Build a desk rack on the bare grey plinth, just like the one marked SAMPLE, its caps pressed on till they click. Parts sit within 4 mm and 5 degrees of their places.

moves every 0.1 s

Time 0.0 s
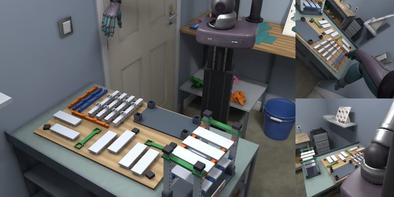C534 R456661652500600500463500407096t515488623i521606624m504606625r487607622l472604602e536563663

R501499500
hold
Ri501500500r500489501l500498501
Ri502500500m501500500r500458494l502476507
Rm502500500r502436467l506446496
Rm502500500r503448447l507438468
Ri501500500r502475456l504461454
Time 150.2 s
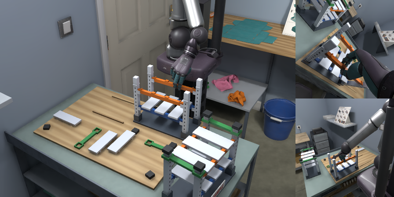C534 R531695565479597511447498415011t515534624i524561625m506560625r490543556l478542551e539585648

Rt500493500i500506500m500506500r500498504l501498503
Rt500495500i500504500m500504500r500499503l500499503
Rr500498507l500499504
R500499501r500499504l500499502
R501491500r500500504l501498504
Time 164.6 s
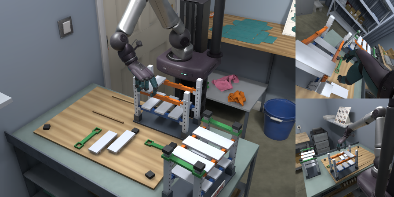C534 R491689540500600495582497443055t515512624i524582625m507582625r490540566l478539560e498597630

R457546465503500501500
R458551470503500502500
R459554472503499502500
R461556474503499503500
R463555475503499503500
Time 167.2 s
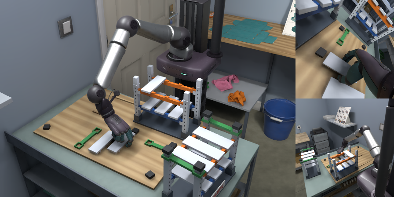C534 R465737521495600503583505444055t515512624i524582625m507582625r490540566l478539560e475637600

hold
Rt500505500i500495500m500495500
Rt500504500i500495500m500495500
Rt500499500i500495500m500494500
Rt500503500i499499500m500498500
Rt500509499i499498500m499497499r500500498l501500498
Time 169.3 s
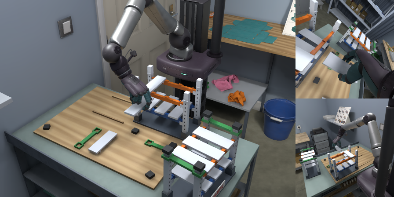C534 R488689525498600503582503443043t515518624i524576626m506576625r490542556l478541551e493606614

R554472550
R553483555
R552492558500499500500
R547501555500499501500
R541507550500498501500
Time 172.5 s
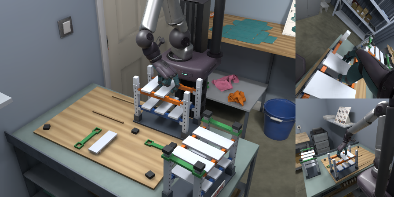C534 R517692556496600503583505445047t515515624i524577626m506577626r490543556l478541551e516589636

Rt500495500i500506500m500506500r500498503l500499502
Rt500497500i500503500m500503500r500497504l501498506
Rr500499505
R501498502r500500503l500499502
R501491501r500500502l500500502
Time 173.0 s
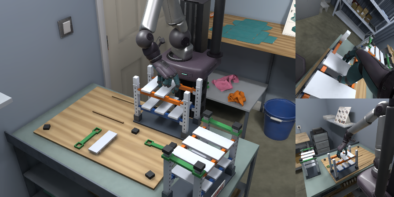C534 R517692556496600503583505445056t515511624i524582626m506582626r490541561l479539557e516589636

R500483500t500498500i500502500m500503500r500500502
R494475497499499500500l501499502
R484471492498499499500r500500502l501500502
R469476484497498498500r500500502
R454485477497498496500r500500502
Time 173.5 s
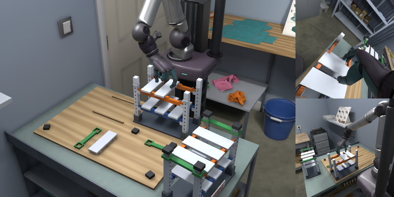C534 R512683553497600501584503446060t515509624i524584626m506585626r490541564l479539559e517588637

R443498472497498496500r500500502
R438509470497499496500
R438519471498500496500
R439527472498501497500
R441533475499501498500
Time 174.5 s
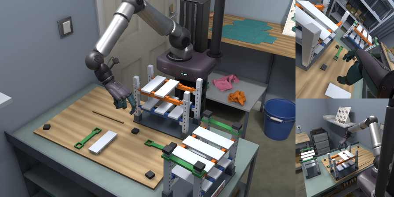C534 R470702533504600498584495446060t515509624i524584626m506585626r490541566l479539559e481615615

R449548483501501502500
R451548484501500503500
R456544486
R463539488501500503500
R472530492
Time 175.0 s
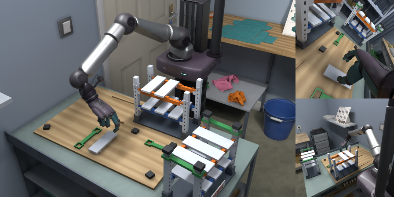C534 R450721526502600500584499446060t515509624i524584626m506585626r490541566l479539559e472635605

R481521495500501502500
R489512497
hold
R498502499
hold
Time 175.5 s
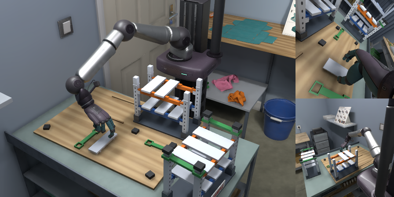C534 R446726524500600500583500445060t515509624i524584626m506585626r490541566l479539559e471642602

hold
R500499501
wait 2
R501507501
R501515501
R501523501
R501526501
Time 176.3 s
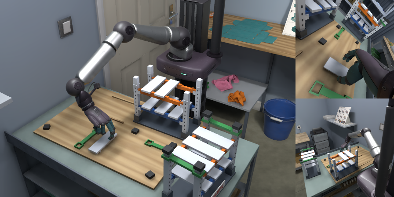C534 R446729524500600500583500445060t515509624i524584626m506585626r490541566l479539559e470644602

R501524501
R500520501500500501500
R500514501
hold
hold
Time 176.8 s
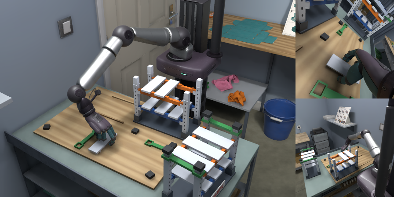C534 R446737524500600500583500445060t515509624i524584626m506585626r490541566l479539559e469648600

R501500501t500505500i500496500m500495500
hold
Rt500505500i500495500m500495500
Rt500504500i500495500m500494500
Rt500504500i500495500m500494500
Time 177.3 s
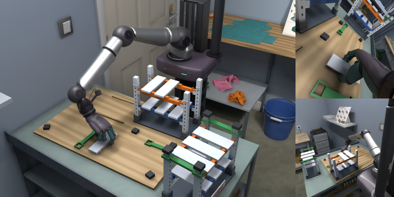C534 R446737524500600500583500445049t515515624i524579626m506579626r490541566l479539559e469648601

Rt500504500i500494500m500494500
Rt500499500i500494500m500499500
Rt501503500i499498500m500498499
Rt501509499i499497499m500496498r500500498l500500499
Rt501516498i499495499m500493498r500500497l500500497
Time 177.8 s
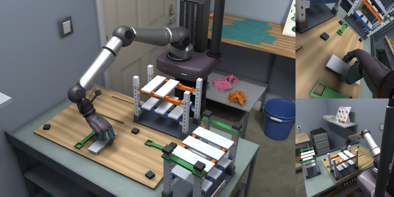C534 R446737524500600500583500445046t515514624i524575626m506575625r490541566l479539559e469648601

R501498501t501516497i500494498l501500497
R501490501t501516498i500492499m500492499r500500497
R502480501m499492498r500500497l501501498
R506466500i499492499l500500498
R514456500500500499500r500500497l500500498
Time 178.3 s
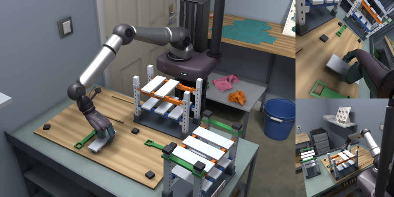C534 R446734524499600500583500445043t515516624i524575626m506575626r490541561l479540556e470645601

R527448499501500499500m500492498l500500498
R539445499502500498500
R548445498503500499500r500501497l500501498
R553446498
R556447499503501499500
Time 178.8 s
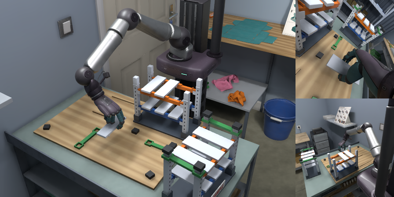C534 R460713523501600502583501445043t515516625i524575626m506574625r490541557l479541552e477628605

R558448501r500501499l500501499
R559450504503501499500
R560451506502501499500
R561454510502501499500t500516497r499501499
R562457514
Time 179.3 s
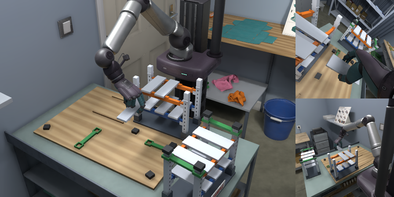C534 R482694525502600505583502444043t515516625i524575626m506575625r490542556l478542551e489610611

R564462520501500499500
R565467524501499499500
R566475529
R566483533500499499500
R565492537498499500500e544471533
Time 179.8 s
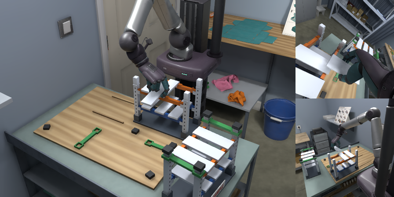C534 R507682534502600506583501444043t514516624i524575626m506575625r490543556l478542551e504597621

R564500539497499501500
R558506537496500501500
R551510533496500501500
R538511525496500501500
R526509518
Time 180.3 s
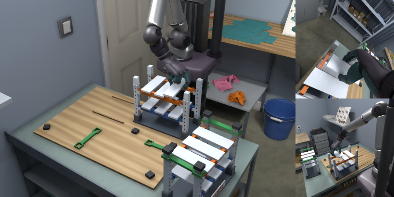C534 R529683546501600501583500445043t514517624i524575626m506575625r490543556l478542551e519588633

R515505511
R508502507
hold
hold
hold
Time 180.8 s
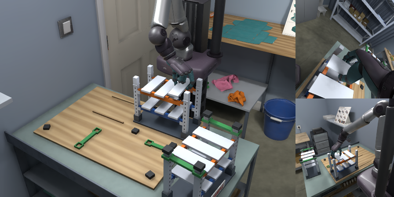C534 R533685549501600500583500445043t514517624i524575626m506575625r490543556l478542551e522587635

hold
R501504502498501501500
R502508502497501502500
R502512502
R502513502
R501514501t502515498
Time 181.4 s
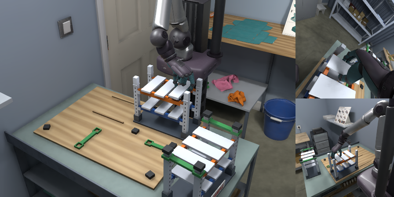C534 R533689549499600498583500444043t514516624i524575626m506575625r490543556l478542551e522588635

R500513501
R500510502
R499506502
R500503502
R500501501
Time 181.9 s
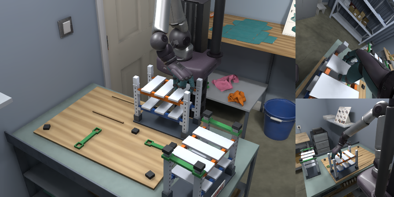C534 R533692549499600498583500444043t515516624i524574626m506574625r490543556l478542551e519588633

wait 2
Rt501512498i500495499m500494499
Rt500504500i500498500m500498500
Rt500499500i500501500m500501500
Rt500497500i500503500m500503500
Rt500495500i500505500m500505500
Rt500495500i500507500m500507500r500500503l500499502
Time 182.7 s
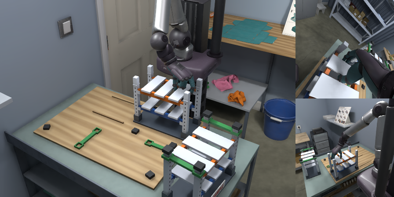C534 R533692549499600498583500444051t515512625i524579626m507579626r490543556l478542551e519588633

Rt500498500i500505500m500505500r500499504l501498505
Rr500498507l500499504
R500498502t500501500r500499504
R499491502r500501503l500500502
R497483501t500507500i500494500m500493500r500499504l501499504
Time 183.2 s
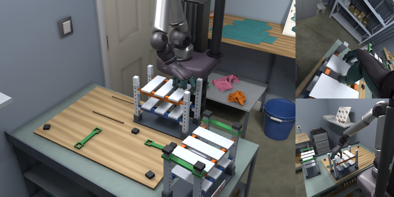C534 R533691549499600498583500444056t515511625i524582626m507582626r490541563l478540556e519588633

R488474499499500500500t500512500i500488500m500487500
R476470497t500512500i500488500
R459475494498499499500t500503499i499498499m500498499
R445482491498499499500t501508498i499496499m500496498r500501498l500500498
R434492488498499498500t500500499i500498500m500498500r500501500l501500500
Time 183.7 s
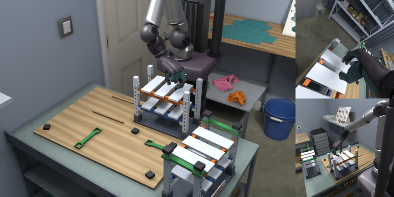C534 R521682546500600496583498445031t515524623i523571625m507570624r490540565l478539559e520588635

R429499487t500506500i500494500m500494500r500500499l500500499
R428506487499500499500t501508499i500494499m499494499r500500497l501501498
R428511488499500499500t500500501i500501500m500501500r500500501l500500501
R429516490
R431521491500500499500r500500502l500500502
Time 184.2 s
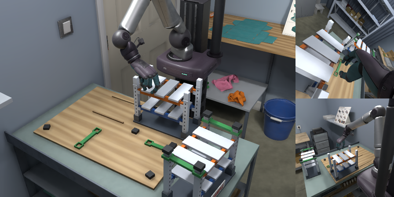C534 R494685541502600494583495445028t515526624i524569625m506569625r490540566l479539559e503595628

R432525493l500500501
R433529494501500499500t500499500
R435532495t500499500
R436535496502501500500
R438538497
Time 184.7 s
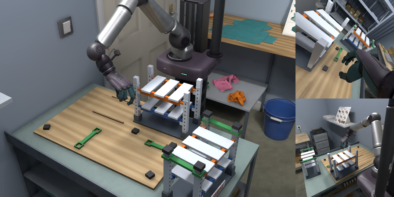C534 R468697538503600496583495445030t515524624i524570625m507569625r490540566l478539560e486608621

R439540498
R440541499501500501500
R441543499502500501500
R443544499
R445545499502501501500
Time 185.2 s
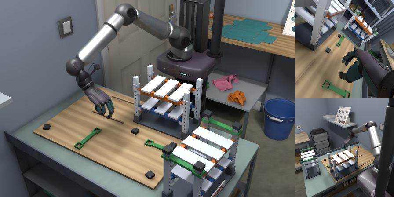C534 R445713537503600498583497444030t515524624i524570625m507569625r490540566l478539560e473627613

R451542499501501502500
R459537500
R469528500
R479520501
R488512501
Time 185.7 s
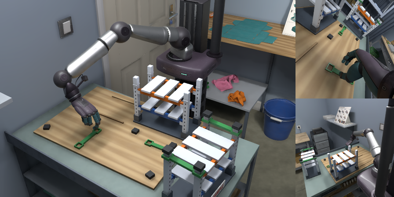C534 R431725536502600499583498444030t515524624i524570625m507569625r490540566l478539560e466646607

R494506501
hold
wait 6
R502499500
hold
hold
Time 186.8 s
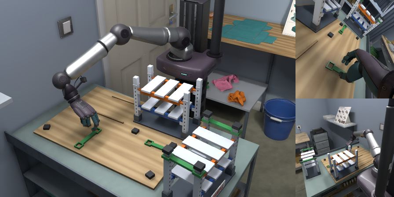C534 R430727536501600499583499444030t515524624i524570625m507569625r490540566l478539560e466649606

hold
hold
R501507501
R501515501
R501523501
R500526501
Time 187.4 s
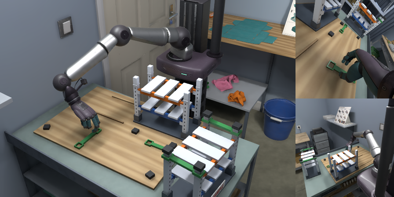C534 R430730536501600499583498444030t515524624i524570625m507569625r490540566l478539560e465650606

R501524501
R501520501
R501514501
hold
hold
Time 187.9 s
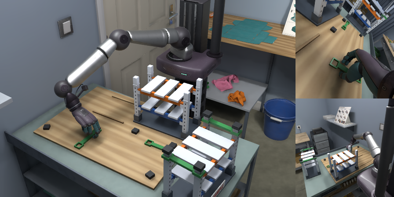C534 R430738536501600499583498444030t515524624i524570625m507569625r490540566l478539560e464655605

Rt500505500i500496500m500495500
hold
Rt500505500i500495500m500495500
Rt500506500i500495500m500495500
R502500500500500500500t500506500i500495500m500495500
